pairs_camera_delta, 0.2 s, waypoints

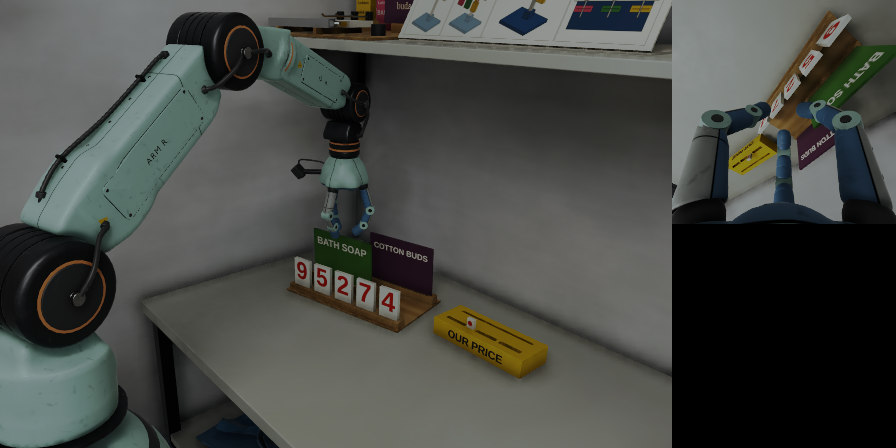R 14 8 1195, -1 94 34, 56 -27 78, 35, tips 0 -26 146, 22 12 147, -22 13 147. Base. Camera 1451, 0 -94 -34

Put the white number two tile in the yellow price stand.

position x=+8 y=+3 z=+16 rotation rx=+0.3 ry=+4.4 rz=+1.2 grip=+1 thumb thumb_x=+0 thumb_y=+0 thumb_z=+0 index index_x=+0 index_y=+0 index_z=+0 middle middle_x=+0 middle_y=+0 middle_z=+0 | base forward=+0 left=+0 turn_left=+0.0
